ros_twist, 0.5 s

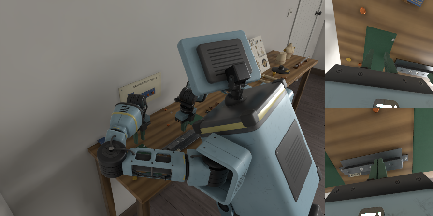R 407 -54 866, 11 -1 -99, -9 -100 0, 1. L 498 184 896, 0 1 -100, -10 -100 -1, 30. Base. Camera -144 779 1623, 54 -65 -53, -77 -64 -1

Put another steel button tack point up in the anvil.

right_twist: {linear: {x: -0.034, y: 0.000, z: -0.027}, angular: {x: 0.00, y: 0.00, z: 0.00}}
right_gripper: {position: 0.000}
left_twist: {linear: {x: 0.000, y: 0.000, z: 0.000}, angular: {x: 0.00, y: 0.00, z: 0.00}}
left_gripper: {position: 0.030}
cmd_vel: {linear: {x: 0.000, y: 0.000}, angular: {z: 0.000}}
